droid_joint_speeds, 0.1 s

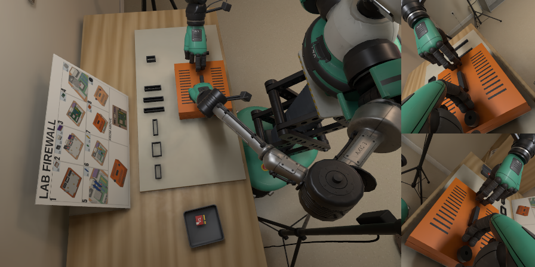R joints 107 61 -111 109 119 -49 -52, 446 -144 91, 1 -1 -100, 7 100 -1, 36, tips 15 22 125, 24 72 126, 6 73 125, -10 41 66, -21 39 59. L joints 107 44 -112 107 114 -42 -37, 448 42 91, 0 1 -100, -8 100 1, 36, tips 15 -21 124, 24 -72 125, 6 -73 125, -10 -40 66, -22 -39 59. Torso joints 233. Base. Camera 545 455 850, -8 -38 -92, -99 13 4

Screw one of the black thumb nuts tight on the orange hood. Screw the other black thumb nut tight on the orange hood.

[-0.15, -0.41, 0.19, -0.54, 0.40, -0.84, -1.27, 0.63, 0.000, 0.000, 0.000, 0.000, 0.000, 0.000, 0.000, 0.000, 0.000, 0.000, 0.000, 0.000, 0.000, 0.000, 0.000, 0.77, -0.13, -0.83, 0.51, -1.36, 0.69, 2.61, 0.62, 0.000, 0.000, 0.000, 0.000, 0.000, 0.000, 0.000, 0.000, 0.000, 0.000, 0.000, 0.000, 0.000, 0.000, 0.000, -0.003, 0.000, 0.000, 0.00]
